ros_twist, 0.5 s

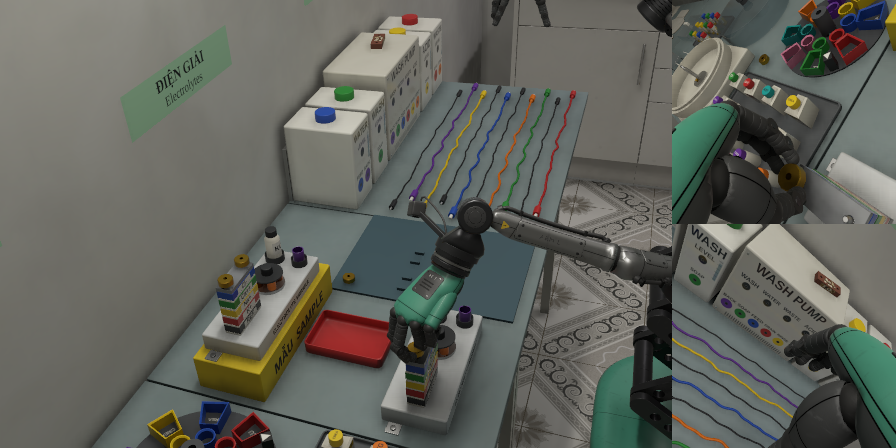R 518 -297 339, 0 0 -100, 100 0 0, 96, tips 15 -12 123, 21 106 124, 4 106 125, -13 107 122, -28 104 102. L 522 639 157, 0 1 -100, -52 -85 -1, 19, tips 16 -29 124, 24 -63 125, 6 -63 125, -10 -43 56, -22 -42 51. Base. Camera 292 1412 929, 34 -76 -56, -93 -35 -8

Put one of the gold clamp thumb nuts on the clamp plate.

right_twist: {linear: {x: 0.000, y: 0.000, z: 0.000}, angular: {x: 0.00, y: 0.00, z: 0.00}}
right_gripper: {position: 0.096}
right_thumb: {thumb_x: 0.000, thumb_y: 0.000, thumb_z: 0.000}
right_index: {index_x: 0.000, index_y: 0.000, index_z: 0.000}
right_middle: {middle_x: 0.000, middle_y: 0.000, middle_z: 0.000}
right_ring: {ring_x: 0.000, ring_y: 0.000, ring_z: 0.000}
right_little: {little_x: 0.000, little_y: 0.000, little_z: 0.000}
left_twist: {linear: {x: 0.001, y: 0.000, z: -0.007}, angular: {x: 0.00, y: 0.00, z: -0.30}}
left_gripper: {position: 0.004}
left_thumb: {thumb_x: 0.000, thumb_y: 0.000, thumb_z: 0.000}
left_index: {index_x: 0.000, index_y: 0.000, index_z: 0.000}
left_middle: {middle_x: 0.000, middle_y: 0.000, middle_z: 0.000}
left_ring: {ring_x: 0.000, ring_y: 0.000, ring_z: 0.000}
left_little: {little_x: 0.000, little_y: 0.000, little_z: 0.000}
cmd_vel: {linear: {x: 0.000, y: 0.000}, angular: {z: 0.000}}
